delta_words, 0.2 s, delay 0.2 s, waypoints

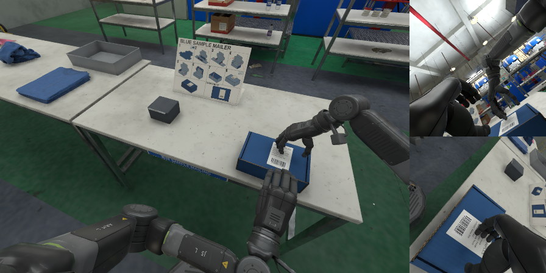R 318 496 374, 19 98 -9, -88 21 42, 58, tips 15 12 124, 21 83 126, 3 86 126, -12 83 122, -28 85 110. L 207 433 211, 38 47 80, -23 88 -41, 50, tips 15 -15 125, 21 -80 126, 4 -79 126, -13 -78 121, -28 -82 110. Base. Head 7 46. Camera 1405, 0 74 67, 100 0 0

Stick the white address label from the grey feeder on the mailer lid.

R left 9 down 15 near 19 tipleft 1 close 2t500501500i500500500m501496499r500499500l500500500 L right 1 tipaway 0 open 5t500503500i500498500m500497500r500495500l500497499 B500499500 E501500
